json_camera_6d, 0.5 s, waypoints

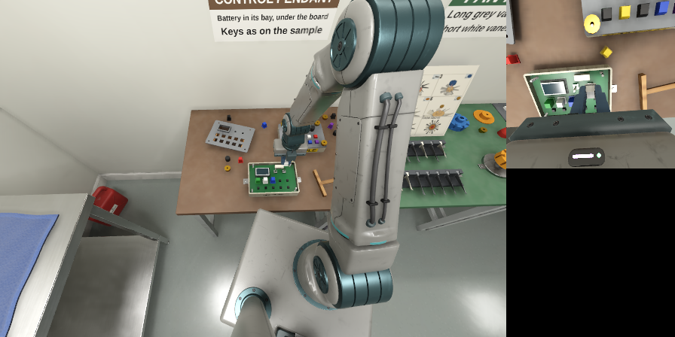R 130 -29 803, 0 47 88, 100 -4 2, 15. Base. Camera 785, 0 -47 -88
{"arm": {"position": [0.130, -0.029, 0.803], "rotation": [-0.039, -0.882, 0.469, 0.999, -0.036, 0.016], "gripper": 0.015}, "base": [0.000, 0.000, 0.000]}

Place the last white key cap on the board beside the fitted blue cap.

{"arm": {"position": [0.112, 0.031, 0.800], "rotation": [-0.037, -0.879, 0.476, 0.999, -0.034, 0.016], "gripper": 0.011}, "base": [0.000, 0.000, 0.000]}
